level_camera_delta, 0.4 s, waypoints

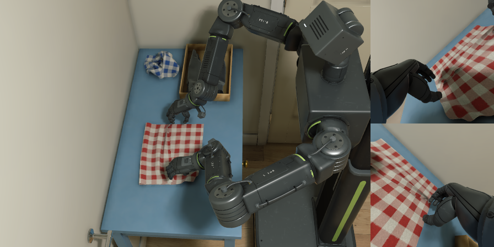R -129 1322 1018, -7 100 1, -99 -7 8, 32, tips 12 17 104, 18 62 105, 3 62 105, -11 62 102, -23 65 92. L -128 1321 787, -26 97 3, 96 26 -8, 34, tips 12 -16 105, 17 -62 105, 3 -63 105, -11 -62 103, -23 -65 91. Base. Camera 2154, -6 79 60, 100 8 0

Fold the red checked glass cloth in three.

R514503498500500499501t500500500i500500500m500500500r500500500l500499500 L509503503499499494498t500499500i500501500m500501500r500500500l500500500 B500500500
